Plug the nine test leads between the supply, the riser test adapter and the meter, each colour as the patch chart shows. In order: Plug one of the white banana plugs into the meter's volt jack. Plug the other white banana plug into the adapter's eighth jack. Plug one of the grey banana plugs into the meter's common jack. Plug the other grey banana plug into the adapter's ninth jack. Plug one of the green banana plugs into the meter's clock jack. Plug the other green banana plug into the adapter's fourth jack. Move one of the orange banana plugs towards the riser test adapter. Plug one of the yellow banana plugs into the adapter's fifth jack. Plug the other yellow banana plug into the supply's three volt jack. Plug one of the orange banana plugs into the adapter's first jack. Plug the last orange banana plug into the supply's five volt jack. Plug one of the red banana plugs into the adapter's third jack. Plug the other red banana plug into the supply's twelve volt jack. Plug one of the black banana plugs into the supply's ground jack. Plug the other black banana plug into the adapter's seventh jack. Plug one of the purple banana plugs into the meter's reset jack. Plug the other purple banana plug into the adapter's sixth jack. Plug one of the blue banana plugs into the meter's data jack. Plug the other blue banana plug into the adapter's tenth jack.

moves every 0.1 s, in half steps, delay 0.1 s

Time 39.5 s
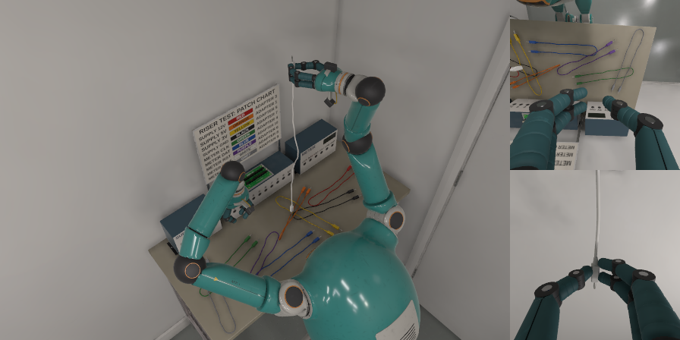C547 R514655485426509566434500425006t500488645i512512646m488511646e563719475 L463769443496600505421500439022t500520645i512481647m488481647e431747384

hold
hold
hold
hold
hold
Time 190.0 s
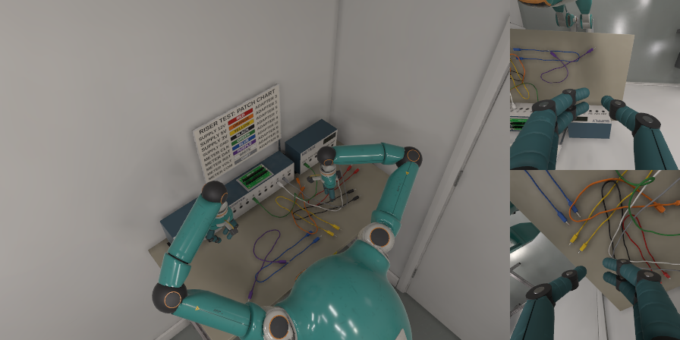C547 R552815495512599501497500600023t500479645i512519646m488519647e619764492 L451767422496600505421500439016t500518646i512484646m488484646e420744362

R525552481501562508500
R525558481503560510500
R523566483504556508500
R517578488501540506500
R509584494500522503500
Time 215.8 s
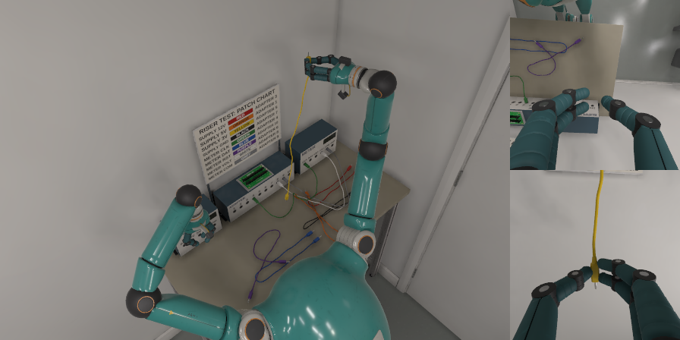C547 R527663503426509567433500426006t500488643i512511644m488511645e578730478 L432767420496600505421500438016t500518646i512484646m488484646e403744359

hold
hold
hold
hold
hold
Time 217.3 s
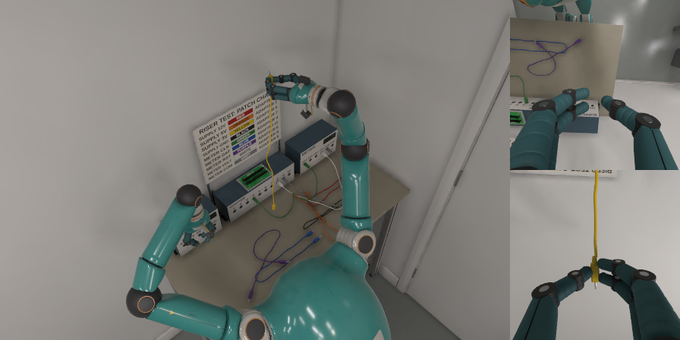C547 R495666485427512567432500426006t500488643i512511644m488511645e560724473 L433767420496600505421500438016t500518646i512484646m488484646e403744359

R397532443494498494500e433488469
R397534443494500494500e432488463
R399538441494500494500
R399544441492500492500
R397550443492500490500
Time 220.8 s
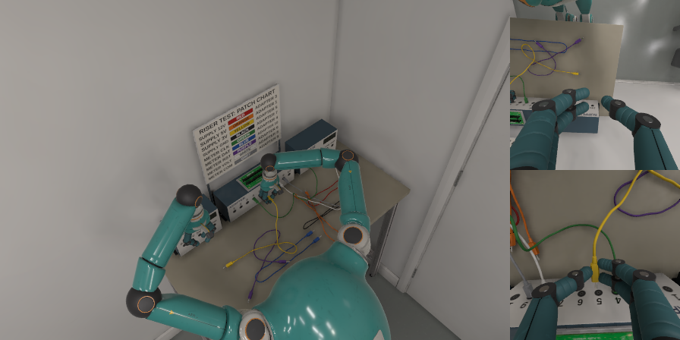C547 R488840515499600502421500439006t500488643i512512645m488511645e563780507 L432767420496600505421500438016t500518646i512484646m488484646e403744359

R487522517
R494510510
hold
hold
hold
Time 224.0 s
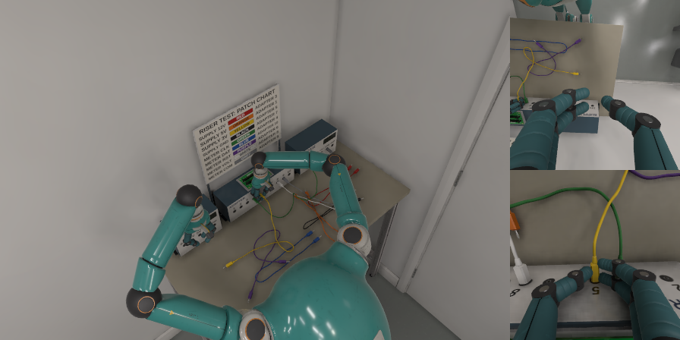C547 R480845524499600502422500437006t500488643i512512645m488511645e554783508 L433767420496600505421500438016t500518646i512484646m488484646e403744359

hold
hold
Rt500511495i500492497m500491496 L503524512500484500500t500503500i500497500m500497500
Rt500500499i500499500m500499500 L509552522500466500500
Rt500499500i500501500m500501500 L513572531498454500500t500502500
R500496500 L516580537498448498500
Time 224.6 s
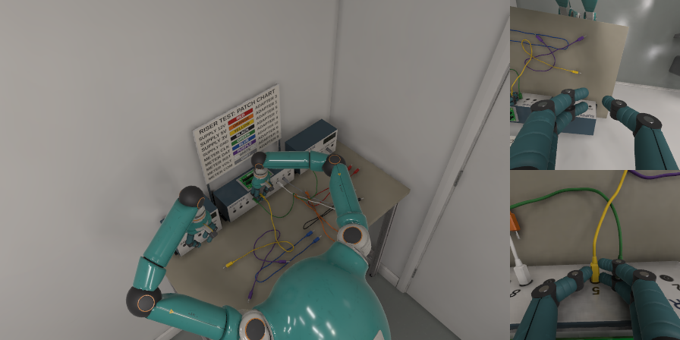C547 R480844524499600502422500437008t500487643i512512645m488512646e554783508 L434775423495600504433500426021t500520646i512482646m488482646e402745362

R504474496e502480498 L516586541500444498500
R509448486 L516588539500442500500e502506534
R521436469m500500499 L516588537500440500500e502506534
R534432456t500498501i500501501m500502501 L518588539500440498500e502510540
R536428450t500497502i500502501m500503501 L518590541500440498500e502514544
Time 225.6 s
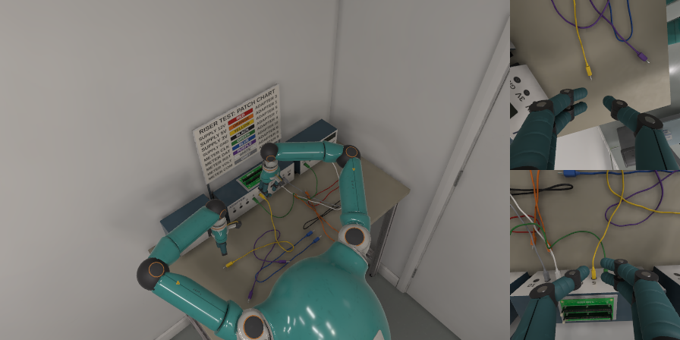C547 R492812505497600503421500438016t500483645i512516646m488516647e568766504 L443823445497600498536500407022t500520646i512481647m488481647e404753386

R528422447502500500500 L509590520502468500500
R528422447 L504584510502482500500
R529422445500500500500 L502568504
R529422445 L500550500
R530422447500500500500e509460478 L500526498e502506508
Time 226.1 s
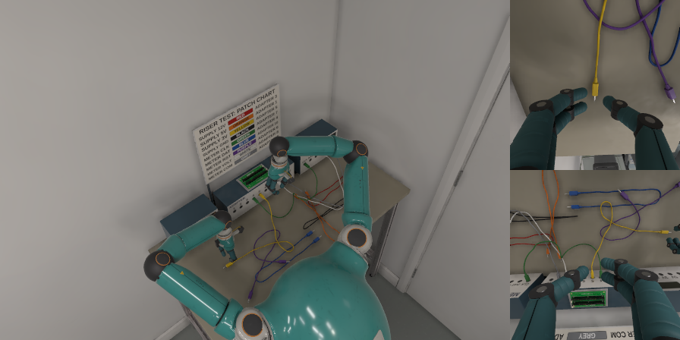C547 R500791490497600504421500438017t500483645i512516647m488516647e571757500 L445845449498600498554500416022t500520646i512481647m488481647e404762394

R530424449e513450471 L500508498
R528428449500500500500e511454472 L502498500500500500500
R524434453500502502500
R520448463
R515462475500500500500
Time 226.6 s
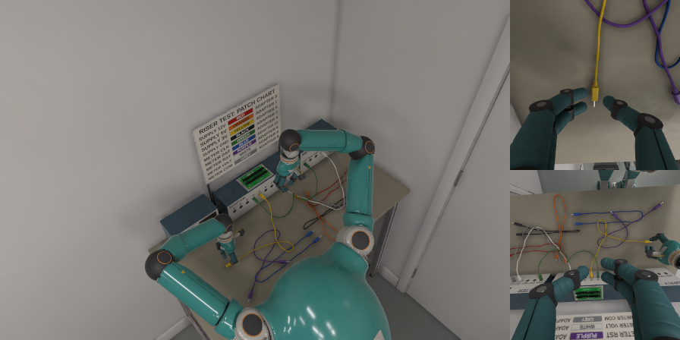C547 R508771477495600505421499439017t500483645i512516647m488516647e573747493 L445847449498600498554500416022t500520646i512481647m488481647e404762395

R509478486
hold
hold
hold
hold
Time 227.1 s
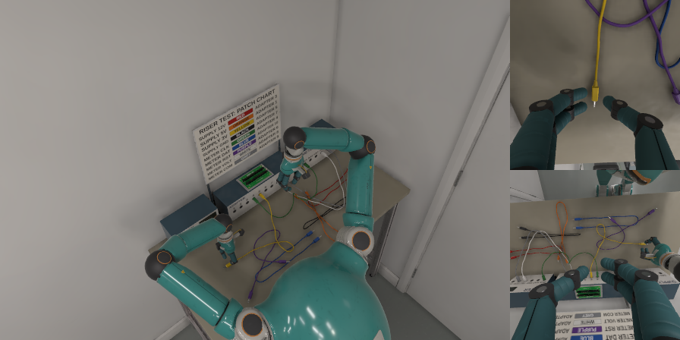C547 R509767474495600505421500439017t500483645i512516647m488516647e573746493 L445847449498600498554500416022t500520646i512481647m488481647e404762395

L500512498
L498524498
L498530498500498500500
L498530498
L500526498
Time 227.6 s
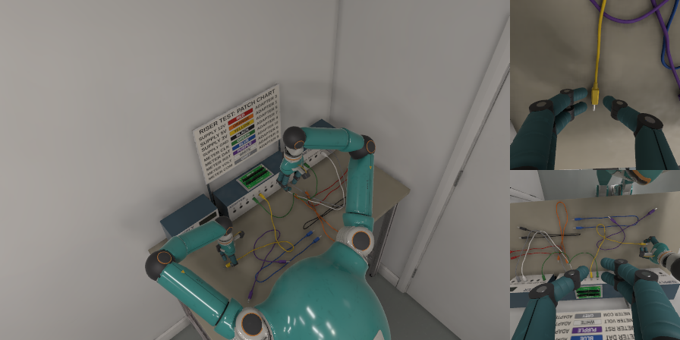C547 R509767474496600505421500439017t500483645i512516647m488516647e573746493 L445852449498600499555500416022t500520646i512481647m488481647e404765396

L502520498
L500516500
L500512500
L500510500
Li500499501
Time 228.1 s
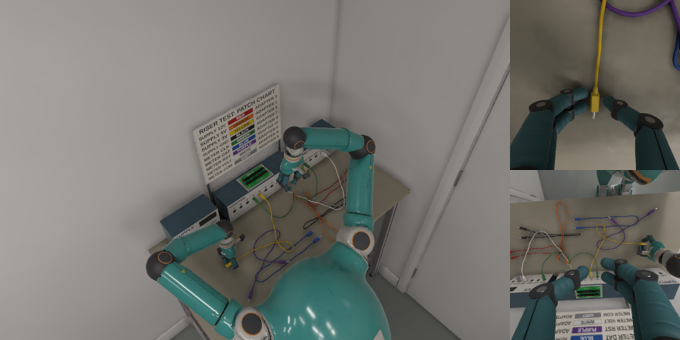C547 R509767474496600505421500439017t500483645i512516647m488516647e573746493 L445856449498600499555500417022t500520645i512482646m488481646e403766397

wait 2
Lt500495500i500503501m500504500
hold
Li500504501m500504500
Lt500495500i500504500m500505500
Lt500495500i500504500
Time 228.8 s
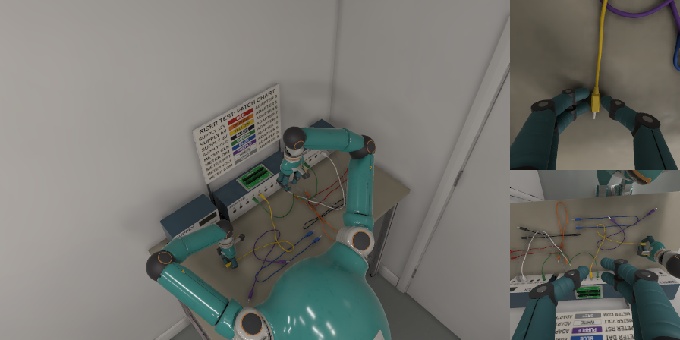C547 R509767474496600505421500439017t500483645i512516647m488516647e573746493 L445856449498600499555500417014t500516645i512484646m488485646e403766397

Lt500495500i500504500m500505500
Lt500501500i500504501m500500501
Lt500496498i500502499m500503498
Lt500485493i500509496m500511495
Lt500474487i500516493m500518492
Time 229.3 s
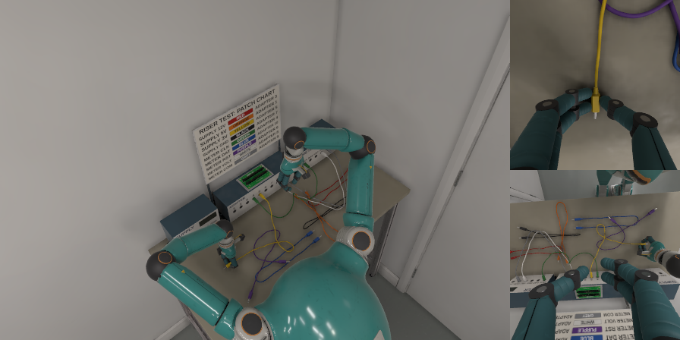C547 R509767474496600505421500439017t500483645i512516647m488516647e573746493 L445856449498600499555500417009t500514645i512488646m488489646e403767397

Lt500473485i500519491m500520490
Lt500475486
hold
hold
hold
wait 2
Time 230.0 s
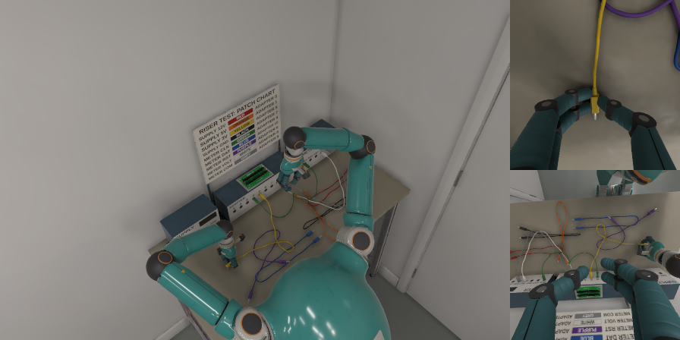C547 R509767474496600505421500439017t500483645i512516647m488516647e573746493 L445856449498600499555500417006t500511644i512488645m488489646e403767397

hold
L500492498
L500464498
L498430502500504500500t500478488i500517492m500518491
L498408504500510500500t500483492i500513495m500514494e507452474
L493420512500524500500
L489454524500544500500
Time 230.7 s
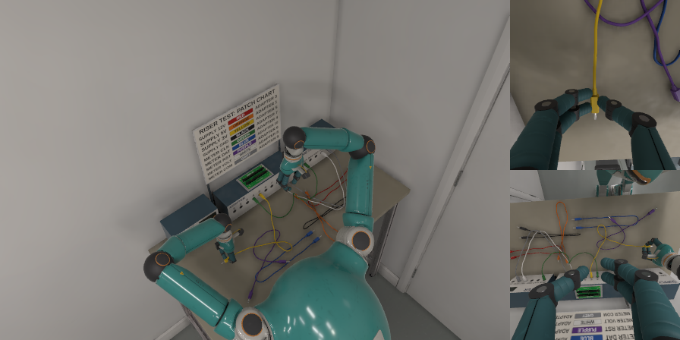C547 R509767474496600505421500439017t500483645i512516647m488516647e573746493 L444840450498600499550501413006t500512644i512488646m488489646e404758392

L483482529498558500500t500480490i500516493m500516493
L481494529498564500500t500483492i500514494m500514494
L483500529500564500500
L485500529500564500500e501512512
L485500529500564500500e503508512
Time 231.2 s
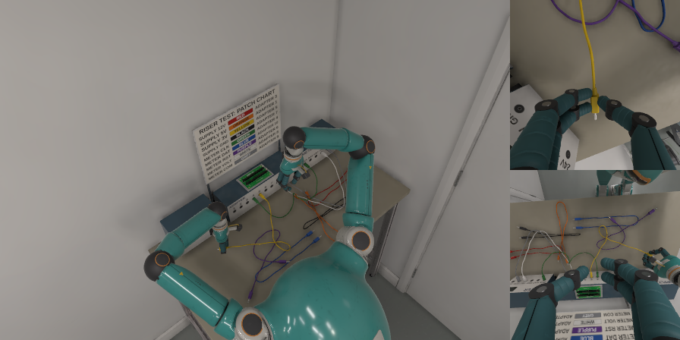C547 R509767474496600505421500439017t500483645i512516647m488516647e573746493 L440836457497600500497500400006t500512644i512488646m488489646e404762395

L483498531500562498500
L483500529500562498500
L483502527500562500500
L483500529502560500500
L483502529502556500500e503512514
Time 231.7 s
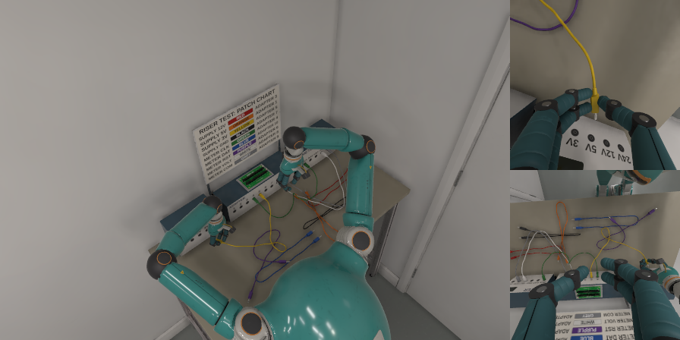C547 R509767474496600505421500439017t500483645i512516647m488516647e573746493 L435836465498600501442500419006t500512644i512488646m488489646e404767398

L481512531500546500500e507512516
L476526535500528500500
L477532531500512500500
L481528523
L487516515
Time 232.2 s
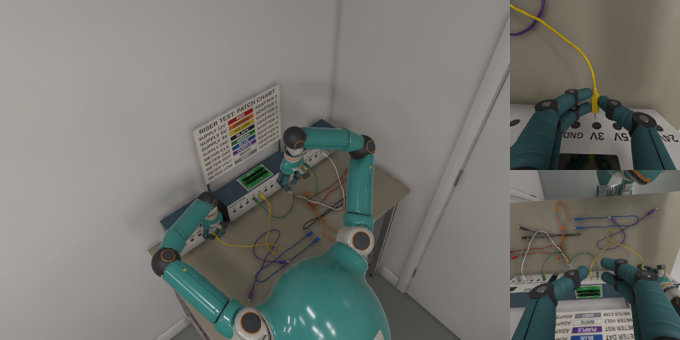C547 R509767474496600505421500439017t500483645i512516647m488516647e573746493 L429841474498600502421500439006t500512644i512488646m488489646e406773403

hold
hold
hold
L492498500500510500500
L486496499498518498500
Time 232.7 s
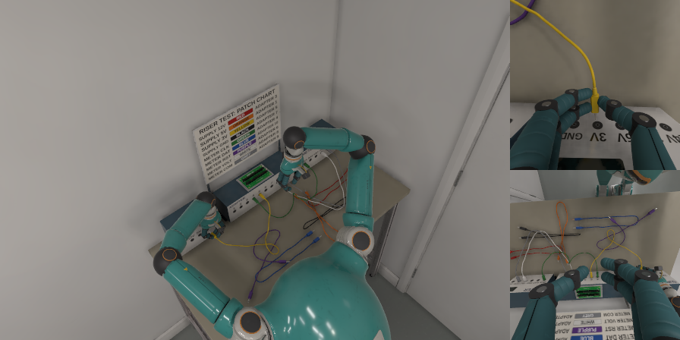C547 R509767474496600505421500439017t500483645i512516647m488516647e573746493 L428843475498600502421500439006t500512644i512488646m488489646e406773404

L488498499498512498500
L494500504
L496500506
R500500500 L494500508
L491500512
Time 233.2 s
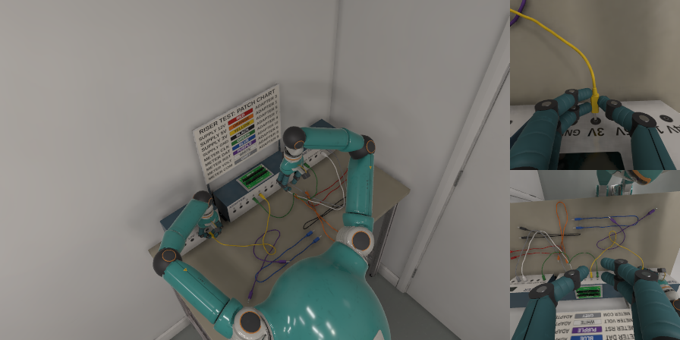C547 R509767474496600505421500439017t500483645i512516647m488516647e573746493 L426842476499600501416500446006t500512644i512488646m488489646e406774404

L491500514
L489500514
L487500515t500481490i500516493m500516493
L489500516t500478488i500518491m500518491
L487500517502498502500t500476486i500520490m500520490
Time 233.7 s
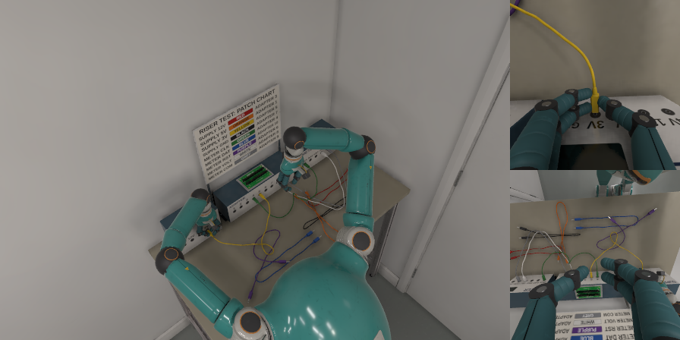C547 R510767474495600505421500439017t500483645i512516647m488516647e573746493 L424842478500600500416500446006t500512644i512488646m488490646e407776406

L483500521502500500500m500519491
L481500521500502500500t500475486i500519491
L485500517504500502500
L487500517508498504500
hold
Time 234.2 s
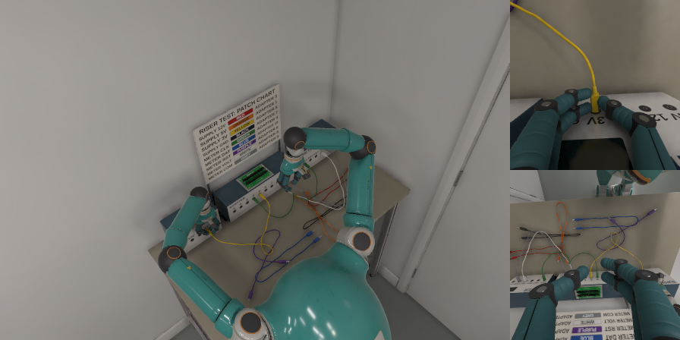C547 R510767473495600505421500439017t500483645i512516647m488516647e573746492 L423842479500600500416500446006t500511644i512488646m488490646e408776407

L487498517502498500500
L492498510
L496500504502500502500
L498500502
L500498502e500492496
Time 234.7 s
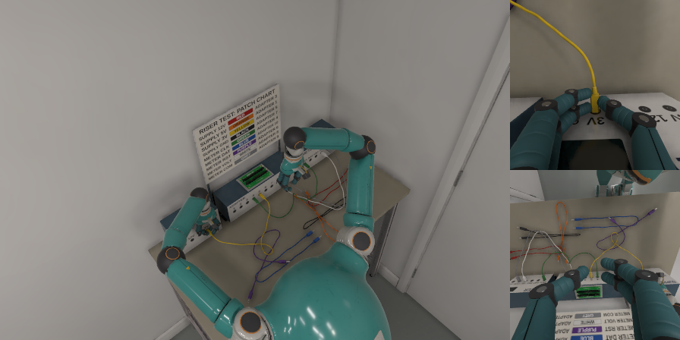C547 R510767474495600505421500439017t500483645i512516647m488516647e573746493 L423842479499600500416500446006t500511644i512488646m488490646e407776407

L500498502e502492500
hold
hold
R507520518500502500500t500497500i500503500m500503500 Lt500487494i500510496m500510496
R514540539500506500500 Lt500501500i500501500m500501500
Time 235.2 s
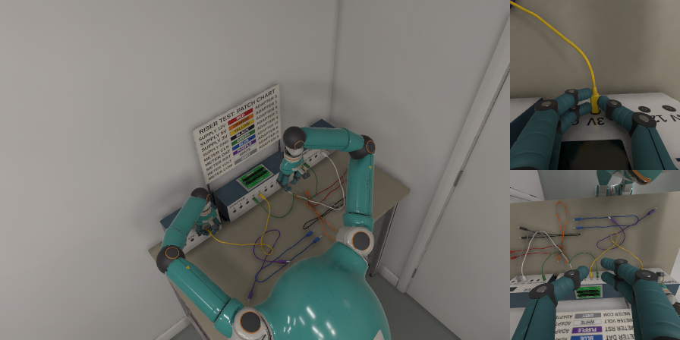C547 R509767474495600505421500439017t500482645i512516647m488516647e574747493 L423842479499600501416499446006t500511644i512488646m488489646e408775406

R522556553500510498500 Lt500502500i500499500m500499500
R523564559500510498500 L500496500t500502500i500498500m500498500
R525568563498510500500e552538504 L504474494
R525570565498512500500e552538502 L511450484
R527570565500512500500e546534500 L522440463t500501500m500498500
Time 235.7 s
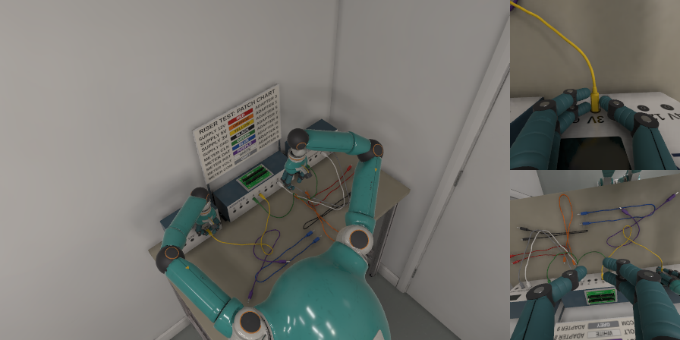C547 R515782488497600505416500446022t500480645i512519647m488519647e584755495 L423840479499600501416500446011t500514645i512486646m488487646e407774406

R527572565500510500500 L529436445500498500500t500502500i500499500m500497500
R527572565500510500500 L523432435
R527570565500512498500 L515428433500498500500t500502501i500499501
R527570567500512498500 L511426432502498500500i500499501e487454439
R525570565500510500500 L511424434500496500500
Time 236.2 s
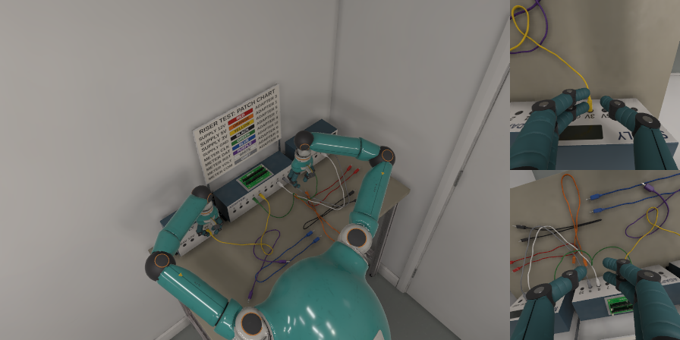C547 R523804508498600504410500456022t500480645i512519647m488519647e596766495 L429820463498600503417500445015t500517645i512484646m488484646e402760390

R527570565500510500500 L511424434500496500500
R527570565500512500500 L511424436
R525572565500512500500 L509424436500498500500
R523572563500510500500 L509424436500496500500e503468446
R522574553500508500500e502512502 L511422434500496500500e505468446
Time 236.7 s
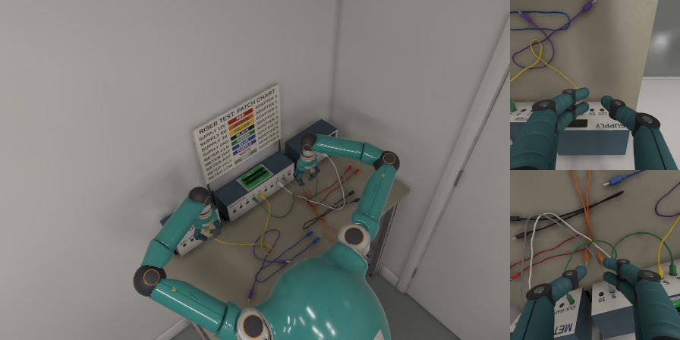C547 R531824526499600503406500466022t500480645i512519647m488519647e599772495 L432799445497600504418500442016t500517646i512484647m488484646e401751374

R516572537500506500500 L511424434e506472450
R509562522500504500500 L509424434500498502500
R504550510 L509426436500496502500
R500528502 L509428440
L509434446500498500500
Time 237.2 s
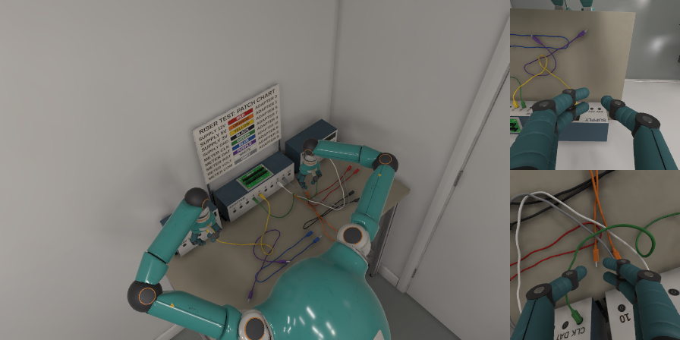C547 R534841533499600502405500469022t500480645i512519647m488519647e599774496 L435778426496600505420500440016t500517646i512484647m488484646e403745361

L508446456
L506462466500498500500
L503480482
hold
L500500500
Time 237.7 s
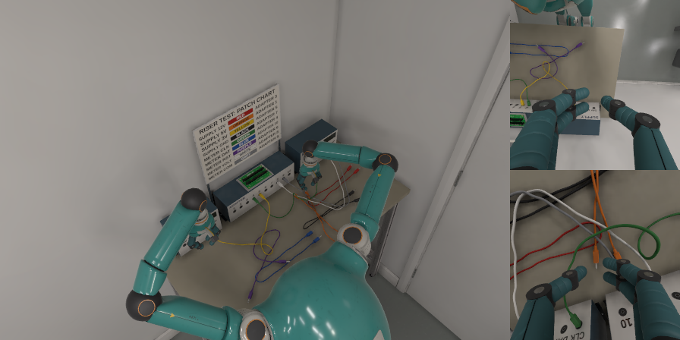C547 R534841533499600502405500469022t500480645i512519647m488519647e599774496 L436767417496600506421500439016t500517646i512484647m488484646e404743357

hold
R500502500t500502500i500498500m500498500
R500514500500502500500t500504499i500497499m500496499
R500528500t500502500i500498500m500498500
R498538502t500504499i500496499m500496499
R498544502t500499500i500501500m500501500
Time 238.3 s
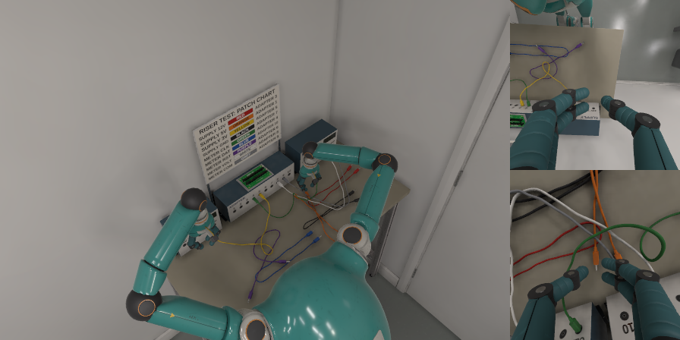C547 R534845533499600502405500470017t500482645i512517646m488517646e598775497 L436767417496600506421500439016t500517646i512484647m488484646e404743357

R498546502502502500500t500499501i500501500m500501500
R498542500i500501501
R500532500
R500526500
R500520500
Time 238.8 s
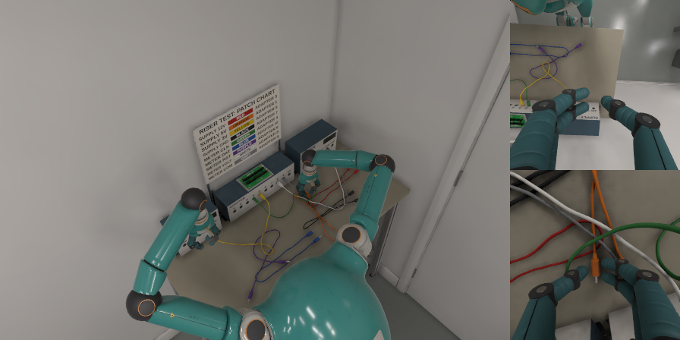C547 R533855533499600503404500471018t500482646i512517647m488517646e597778498 L436767417496600506421500439016t500517646i512484647m488484646e404743357

R500514500
R500508500
hold
Ri500501500
hold
Rt500504500i500496500m500496500
Rt500505500
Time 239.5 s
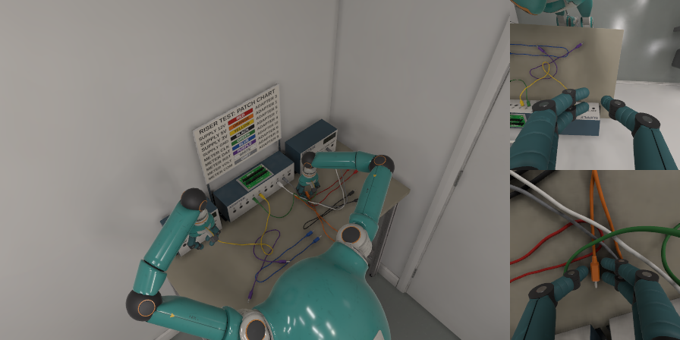C547 R533857533499600503404500471018t500482645i512517646m488517646e597779498 L436767417496600506421500439016t500517646i512484647m488484646e404743357

Rm500496500
Rt500505500i500496500m500495500
Rt500505500i500496500
Rt500500499i500496500m500499500
Rt500507497i500496498m500495498
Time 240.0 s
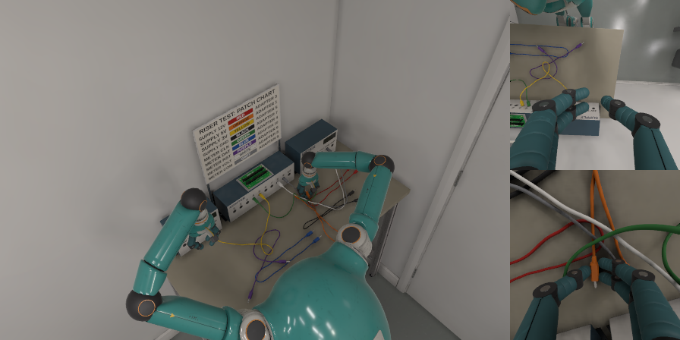C547 R533857533500600503404500471009t500486646i512512647m488512647e597779498 L436767417496600506421500439016t500517646i512484647m488484646e404743357

Rt500518492i500488495m500487494
Rt500527486i500481491m500480490
Rt500528484i500479490m500478489
Rt500527485
hold
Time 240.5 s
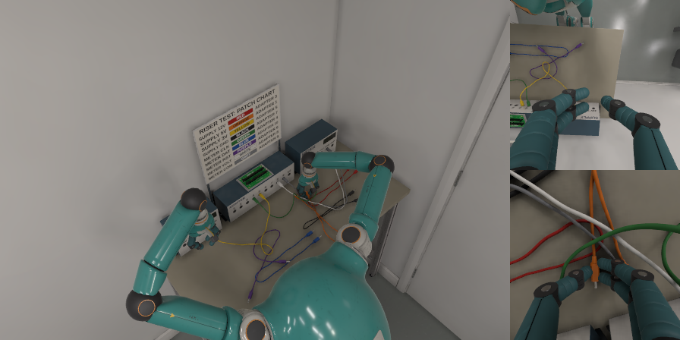C547 R533858533499600503404500471006t500488645i512511646m488511646e597779498 L436767417496600506421500439016t500517646i512484647m488484646e404743357

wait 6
R502500500
R502470498
R500430496500498500500
R497398488502494502500
R493382480504488502500e515468483
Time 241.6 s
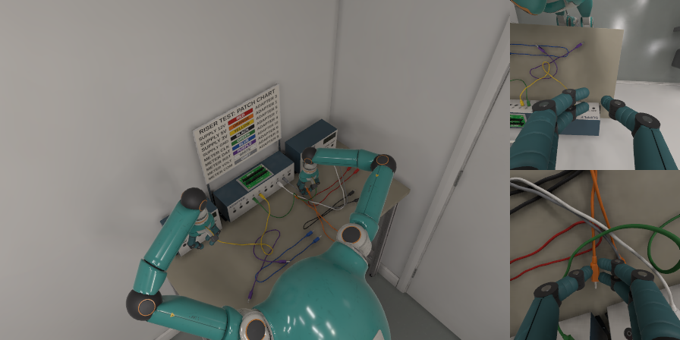C547 R533844532498600504405500469006t500489645i512511646m488511646e599775496 L436767417496600506421500439016t500517646i512484647m488484646e404743357

R489376471508480502500e513468483
R486376463510476502500e511472484
R484378457510472504500e505476488
R484380457510472504500e502476490
R486380455508472504500
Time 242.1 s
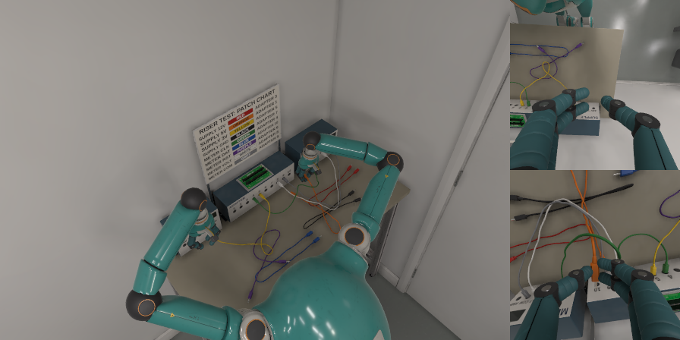C547 R529810522493599512415500448006t500489645i512511646m488511646e602768492 L436767417496600506421500439016t500517646i512484647m488484646e404743357

R484380455508470506500
R484380459510472508500
R488378465514476511500
R491374478517480515500
R497372488519486521500e490470492
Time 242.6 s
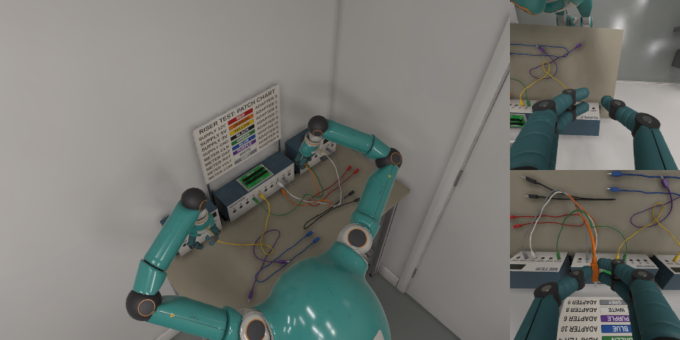C547 R525776513479596521430500429006t500489645i512511646m488511646e598761492 L436767417496600506421500439016t500517646i512484647m488484646e404743357

R500374500523492525500e495470488
R504374508527496529500
R505376514529500529500
R505374516529500531500
R505376516529500531500
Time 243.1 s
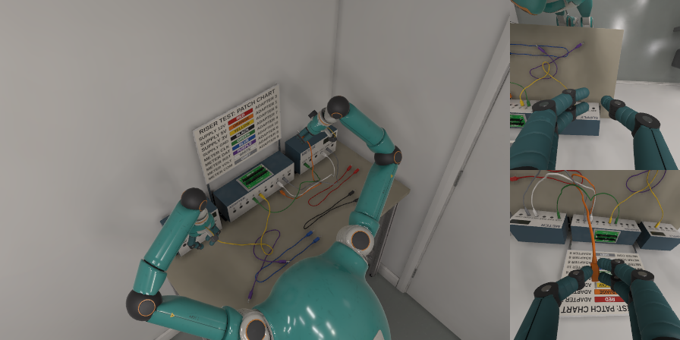C547 R525741516454579541433500426006t500489645i512511646m488511646e596754489 L436767417496600506421500439016t500517646i512484647m488484646e404743357

R507376516531500531500e490474490
R505376516530500533500e491472488
R505376516530502533500e486472489
R505376518529502531500e480472491
R503376518529500531500
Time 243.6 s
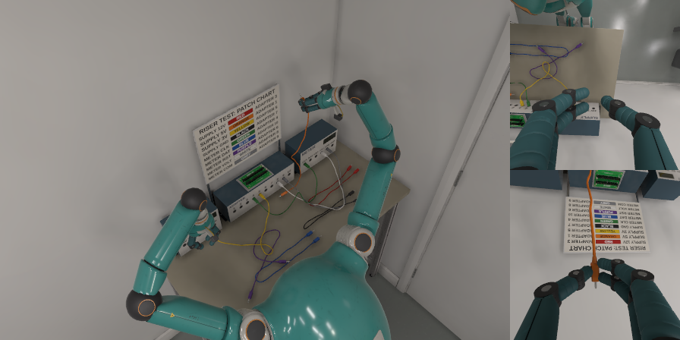C547 R526706521435548559433500426006t500489645i512511646m488511646e592746486 L436767417496600506421500439016t500517646i512484647m488484646e404743357

R503376518529500529500
R503376518527502527500e452466494
R503382518523502525500e444462491
R501392520521500523500e445460483
R501410516517500519500e455464478
